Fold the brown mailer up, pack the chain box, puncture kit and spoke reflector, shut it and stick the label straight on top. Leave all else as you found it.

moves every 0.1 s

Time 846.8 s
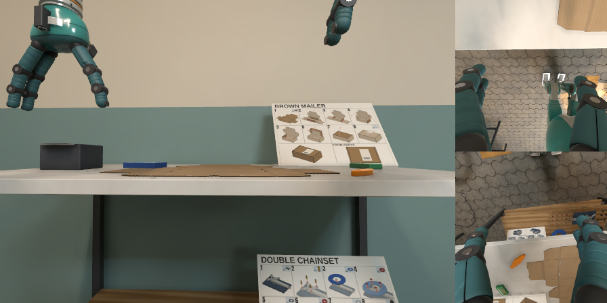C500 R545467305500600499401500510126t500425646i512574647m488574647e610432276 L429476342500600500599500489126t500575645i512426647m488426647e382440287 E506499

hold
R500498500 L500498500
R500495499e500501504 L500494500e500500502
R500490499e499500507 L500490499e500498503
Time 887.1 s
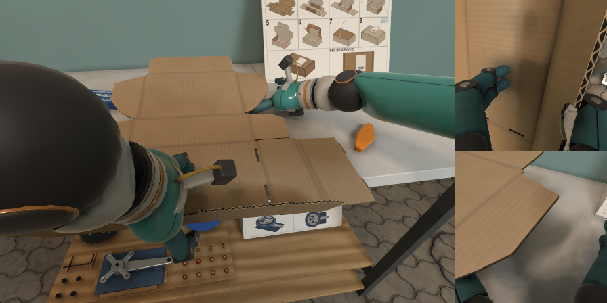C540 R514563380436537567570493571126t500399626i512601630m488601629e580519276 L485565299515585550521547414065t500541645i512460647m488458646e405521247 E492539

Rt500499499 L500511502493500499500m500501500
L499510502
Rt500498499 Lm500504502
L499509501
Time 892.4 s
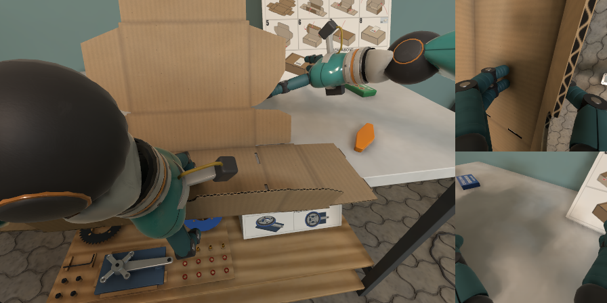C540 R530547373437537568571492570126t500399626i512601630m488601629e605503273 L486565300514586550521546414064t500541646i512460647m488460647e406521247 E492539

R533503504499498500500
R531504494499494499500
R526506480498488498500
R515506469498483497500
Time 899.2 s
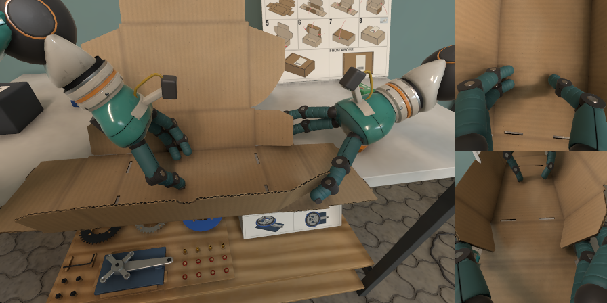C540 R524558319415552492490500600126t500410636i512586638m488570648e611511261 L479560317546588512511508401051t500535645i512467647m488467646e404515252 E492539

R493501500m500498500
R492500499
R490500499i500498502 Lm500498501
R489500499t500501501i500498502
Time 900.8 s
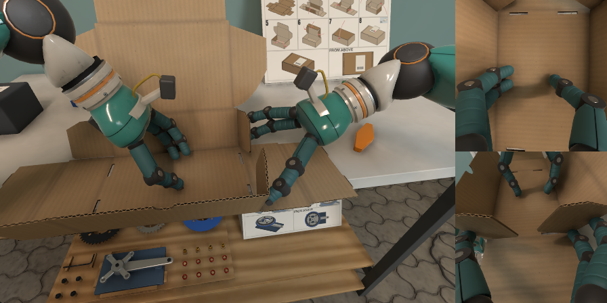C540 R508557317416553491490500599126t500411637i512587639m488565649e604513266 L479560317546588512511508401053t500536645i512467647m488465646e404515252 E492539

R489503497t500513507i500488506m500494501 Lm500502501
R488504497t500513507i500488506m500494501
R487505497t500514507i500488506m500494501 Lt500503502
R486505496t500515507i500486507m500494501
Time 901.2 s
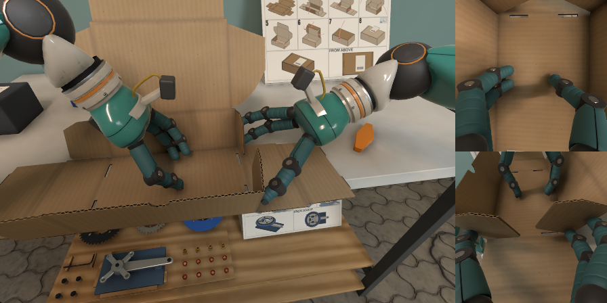C540 R507557317416553491490500599126t500413638i512585639m488560649e604513266 L479560317546588512511508401052t500536645i512467647m488466647e403515252 E492539

R485506496t500517508i500485507m500493500
R485506496t500517507i500484507m500494500 Lm500501500
R486507496t500517507i500483507m500495500 Lm500501500
R486508496t500518507i500482508m500496500 Lt500503501
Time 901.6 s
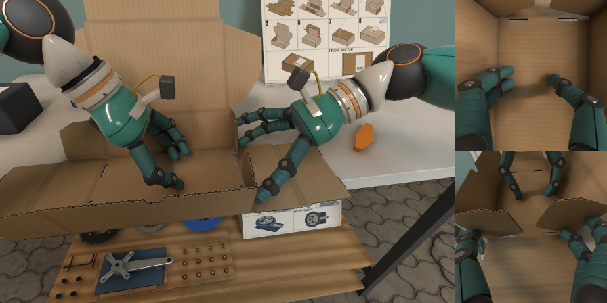C540 R506557317416553491490500599126t500417641i512585640m488553649e603514267 L478560317546588512511508401052t500535646i512467647m488467647e403515252 E492539

R486508496
R486507497t500517507i500482508m500497501 Lt500502501
R487506497t500526509i500474511m500490499
Ri500474510m500490498
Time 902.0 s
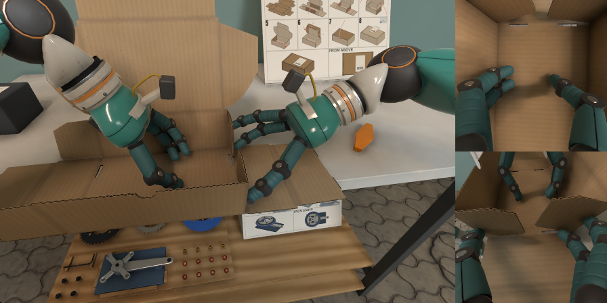C540 R504558316415553491490500599124t500424644i512580643m488548650e602514267 L478560317546588512511508401051t500535646i512467647m488467647e403515252 E492539

Rt500525507i500475509m500491498
R490506498t500522506i500477507
Rt500522505i500480506 Lm500499500
Rt500516504i500485504m500502501
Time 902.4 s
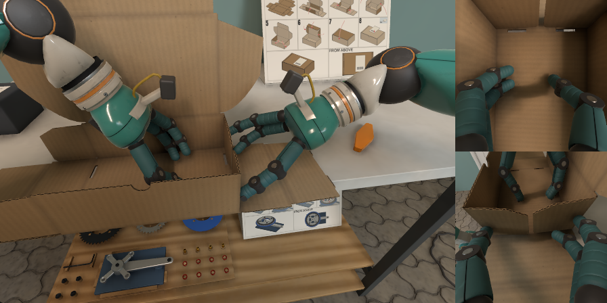C540 R503558316415553491490501599106t500432648i512570648m488539648e602515267 L479560317546588512511508401050t500534645i512467647m488467647e404515252 E492539

Rt500510503i500490503m500506501
Rt500504501i500494502m500509500
R494505499
R501504499t500515503i500487503m500497499
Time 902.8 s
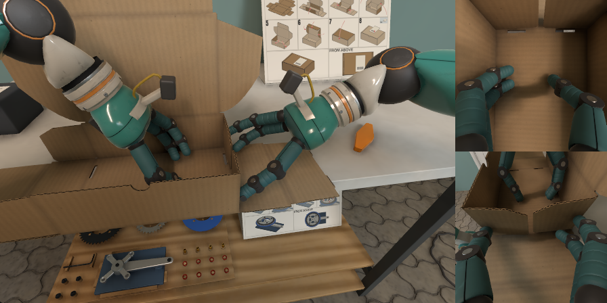C540 R503558316415553491490500600110t500431648i512570648m488546648e602515267 L479560316546588512511508401050t500534645i512467647m488467646e404516252 E492539

R510502499t500523504i500480504m500489499e509496496 Lt500505501
R522499501t500523504m500489500e515493494
R530497502t500525498i500476499m500483497e517492491 Lm500498501
R533498503t500519495i500481497m500485496e517493490
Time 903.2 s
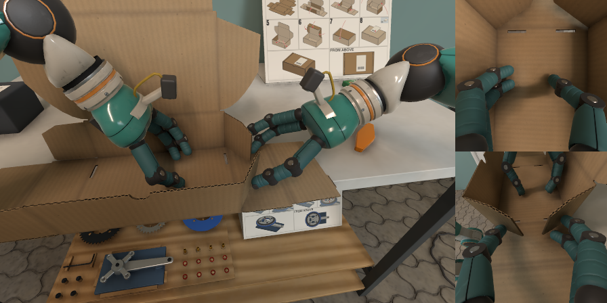C540 R510557316416553492490500600075t500452651i512553651m488537648e608512264 L479560316547588512511508401050t500534645i512467647m488467646e404515252 E492539

R532499504t500516494i500484496m500486496e515494491
R527502503t500515493i500484495m500491498e511496492
R519501503t500485498i500504498m500516502 Lm500497501
R510501502t500489501i500506500m500517503 Lt500505502
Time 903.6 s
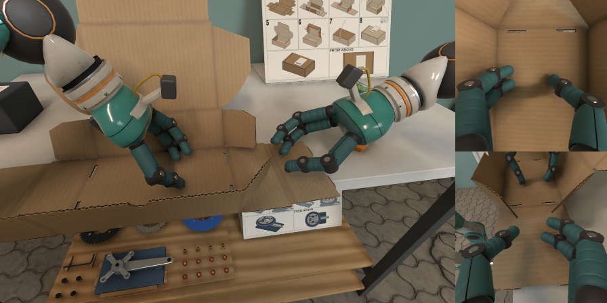C540 R523556317416553492490500600040t500471644i512531646m488525645e613510261 L479560317546588513511509401050t500534645i512467647m488467646e404516252 E492539

R503502500t500491501i500506500m500512502
Rt500496500i500505500m500507500 Lm500496501
hold
Rm500504500 L500501501500500500500
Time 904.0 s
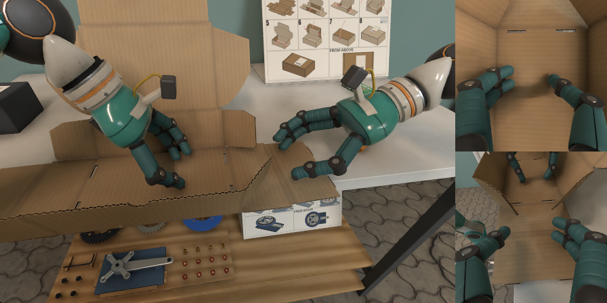C540 R524557317416553492490500600063t500459645i512540646m488539646e613510261 L479560316546588513511508401050t500534646i512467647m488467647e404516252 E492539

R500500501
Lm500497500
R500500500 Lt500502500m500501500
L501502498
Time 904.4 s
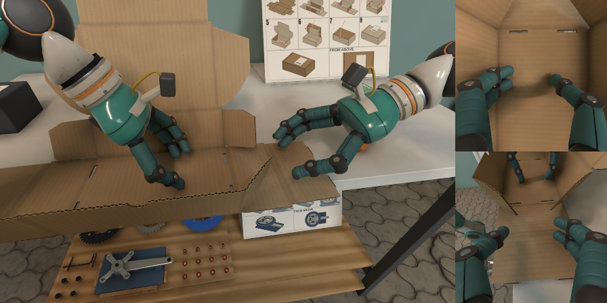C540 R524556317416553492490500600066t500458645i512541646m488541646e613510261 L479559317547588513511508401055t500537647i512467647m488464647e404515252 E492539

R502502500t500495500i500505500m500505500 Lt500501499m500502499
R508504503500499500500t500487500i500513500m500513500 L500504499t500500499
R515505506500498500500t500481500i500521500m500520500 L500506499
R521506508500497500500t500475500i500520500m500520500 L500506499t500499500
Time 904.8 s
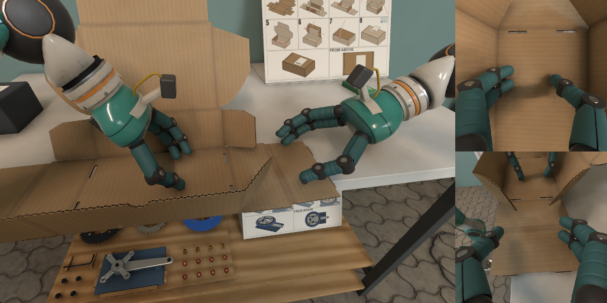C540 R527557318416553491489500599090t500446646i512553647m488553647e613510261 L479560317547587513511508401054t500537645i512467647m488466646e404516252 E492539

R524507509499497500500t500475498i500523498m500523498
R520506508499498500500t500474492i500527491m500528491 Lt500499500
R514504506t500475486i500530486m500530486 L501506501
R507503503500499500500t500477483i500527484m500527484 L507505501
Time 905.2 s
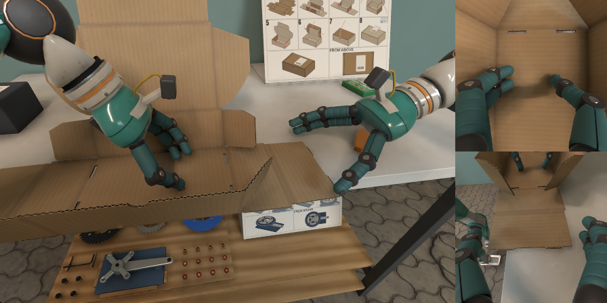C540 R535559322416553488486500599126t500414639i512585640m488585640e612509262 L479560317547588512511508401053t500537645i512467647m488466646e404516252 E492539

R503502501t500483487 L514505502t500498501m500500501
Rt500491492 L519505503t500497500i500502499m500502500
L519505503t500494500i500504499m500505500
R500501500 L519505502t500496500m500504500
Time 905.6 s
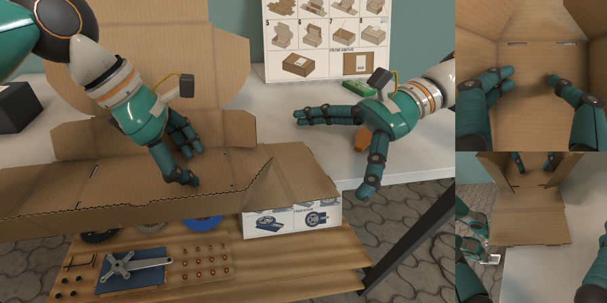C540 R536559322416553487485500599126t500398626i512602629m488602629e612509262 L486560318547588512511508401048t500533645i512468646m488468646e409516255 E492539

L519505502t500498500i500501500m500501500
L518505502t500501500i500499500
L513503501m500498501
L503497497500498500500t500503501i500498500
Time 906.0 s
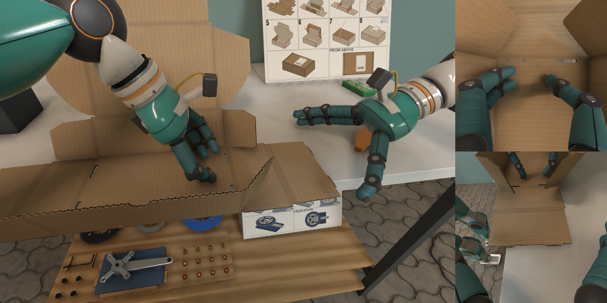C540 R536559322416553487485500599126t500398626i512602629m488602629e612509262 L492560318546588513511508401044t500530644i512469646m488470645e413516257 E492539

L491491494500496501500m500498501
L474491494t500503501i500497501m500498501
L465497494m500498500
L472508495t500502500
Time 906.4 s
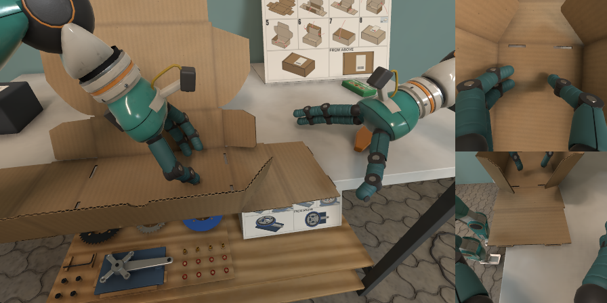C540 R536559322416553488485500599126t500398626i512602629m488602629e612509262 L485557316545588514514509401049t500533646i512467647m488467647e406516253 E492539

L486513497
L496516499
L499515500500500500500
L499516500
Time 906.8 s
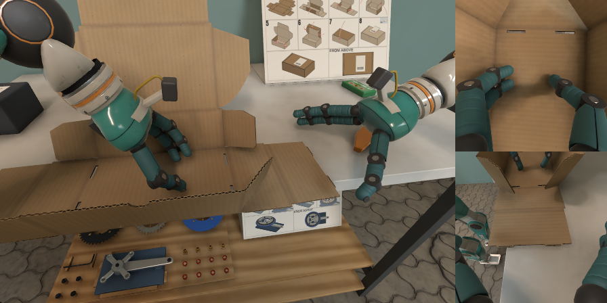C540 R536559322416553488485500599126t500398626i512602629m488602629e612510262 L479560316546588514514509401052t500535645i512466647m488466646e404517251 E492539

hold
hold
hold
Lt500499502
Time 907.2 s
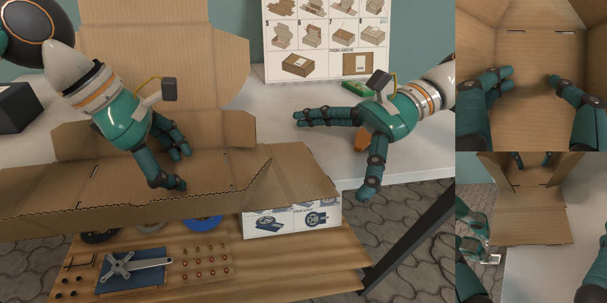C540 R536560322416553487485500599126t500398626i512602629m488602629e612510262 L480560316547587514514508401052t500535645i512466647m488466646e404517251 E492539

Lm500500502
R500499503
hold
L500516499
Lm500500501
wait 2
L499511499
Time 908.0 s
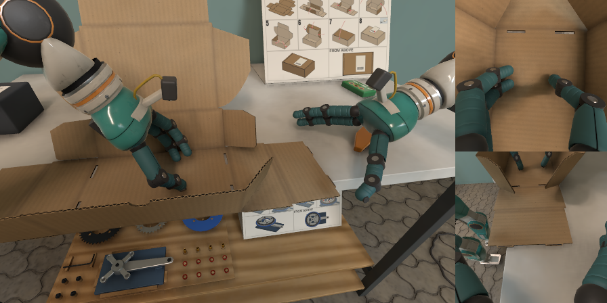C540 R536559322416553487485500599126t500398626i512602629m488602629e612510263 L480560316547587514514508401052t500535645i512466647m488466647e404517251 E492539

L498504500
R500500502 L498497500
L498491500t500500501
L499489501
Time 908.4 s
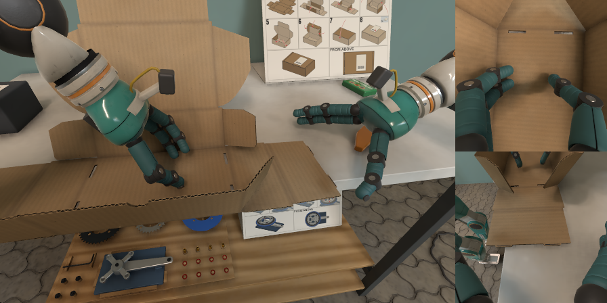C540 R536559322416553487485500599126t500398626i512602629m488602629e612509262 L479558315545588514514508401051t500534647i512466647m488466647e403516251 E492539

Lt500500499m500500499
hold
hold
hold
B500503500
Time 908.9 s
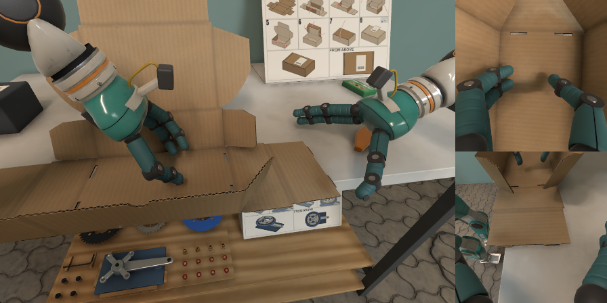C540 R536559322416553487485500599126t500398626i512602629m488602629e612509262 L479556316545588515514509401051t500534646i512466647m488466646e403515251 E492539

B500510501
B500518501
B499524501
L498501499 B499526501
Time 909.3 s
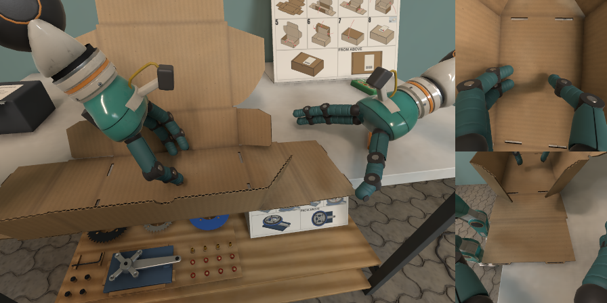C540 R536559322416553487485500599126t500398626i512602629m488602629e613509262 L479556315545588515514509401051t500534646i512466647m488466646e405515251 E492539

B500525501
B500519501
B500510501
hold
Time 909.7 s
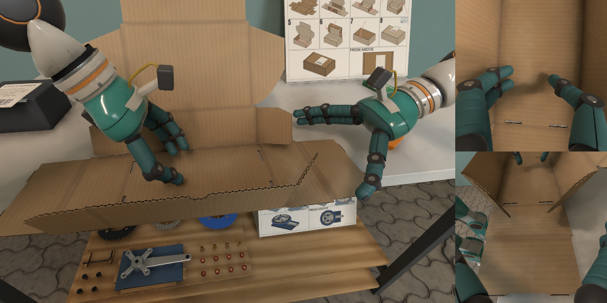C540 R536559322416553487485500599126t500398626i512602629m488602629e612509262 L479556315546588515514509401051t500534646i512466647m488466646e404515251 E492539

hold
R501501500
hold
hold
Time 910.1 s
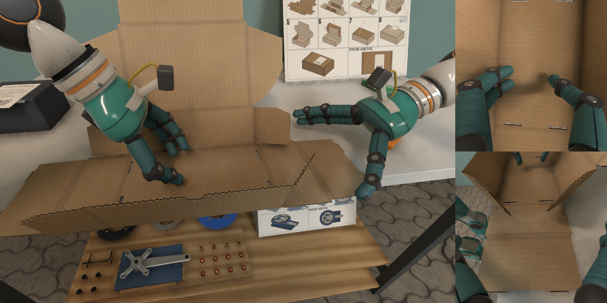C540 R536559322416553487485500599126t500398626i512602629m488602629e612509262 L479556315545588515514509401051t500534646i512466647m488466646e403515251 E492539

hold
hold
R500500500 L502507501
L503514502
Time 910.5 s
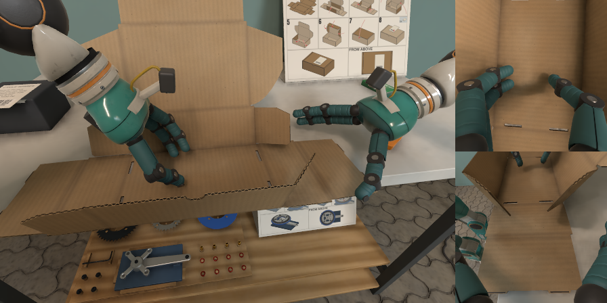C540 R536559322416553487485500599126t500398626i512602629m488602629e612509262 L479557316545588515514509401051t500534646i512466647m488466646e403516251 E492539

L504518502500501500500
L504516502
L503515501
Lt500500501
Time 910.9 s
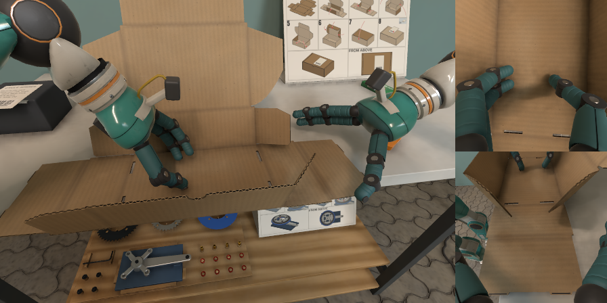C539 R536559322416553487485500599126t500398626i512602629m488602629e612510263 L480560317546588513513508401052t500535645i512466647m488466646e405517252 E492539

Lm500500501
hold
Rt500504504i500495503m500495503 Lt500499502
R501499502t500512510i500487508m500487508
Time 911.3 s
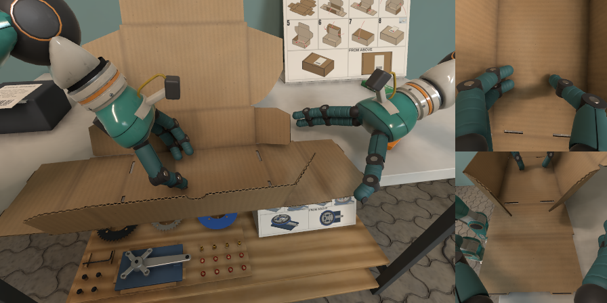C540 R536560322416553487485500599126t500400628i512599631m488599631e612510263 L480560317546588513513508401052t500535645i512466647m488467646e405516252 E492539

Rt500512510i500487508m500487508 Lm500499502
Rt500514511i500488508m500488508 Lt500499502
R502500502t500513509i500488508m500489507
Rt500514509i500488508m500488508
